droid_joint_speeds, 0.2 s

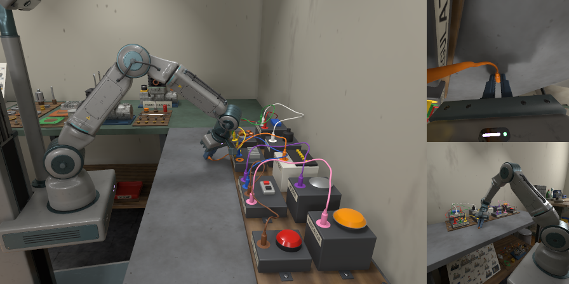R joints -8 35 -13 94 38 76 41, 543 100 16, -26 50 -82, -89 -46 0, 11. Torso joints 345. Camera 366 -942 495, 17 91 -37, 98 -19 0

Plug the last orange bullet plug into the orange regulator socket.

[0.00, 0.00, 0.00, -0.01, -0.01, 0.01, -0.02, 1.00, 0.000]
